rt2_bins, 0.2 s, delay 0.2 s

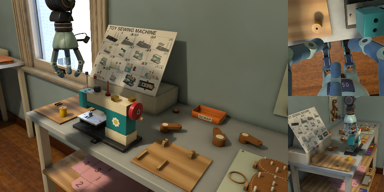R 409 -12 197, 1 -6 -100, -61 -79 4, 41, tips 0 -29 147, 25 15 147, -24 14 147. Base. Camera -86 -706 435, 76 53 -37, 59 -81 5

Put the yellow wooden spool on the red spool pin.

0 127 137 96 132 128 136 181 128 128 128 128 128 128 128 128 128 128 128 128
